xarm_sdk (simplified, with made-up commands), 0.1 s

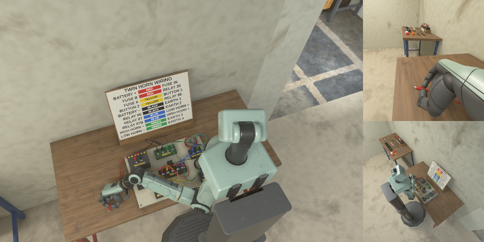R 279 463 37, -39 26 -88, 56 83 0, 0, tips 22 42 128, 25 66 131, 8 53 80, -14 50 71. Base. Camera -294 327 1574, 51 -22 -83, -35 -93 3
arm.set_servo_cartesian([278.9, 462.8, 36.9, 179.9, -27.9, 146.1])
arm.set_gripper_position(0)
arm.move_thumb(22.3, 42.1, 128.5)
arm.move_index(24.6, 65.7, 131.2)
arm.move_middle(8.0, 52.6, 79.7)
arm.move_ring(-13.6, 49.9, 71.3)
base.move(0.0, 0.0, 0.0)

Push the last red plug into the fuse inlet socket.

arm.set_servo_cartesian([281.3, 459.1, 40.6, 180.3, -26.4, 144.9])
arm.set_gripper_position(2)
arm.move_thumb(23.3, 46.1, 126.5)
arm.move_index(25.7, 60.7, 128.2)
arm.move_middle(8.0, 52.6, 79.9)
arm.move_ring(-13.6, 49.9, 71.4)
base.move(0.1, 0.0, 0.0)
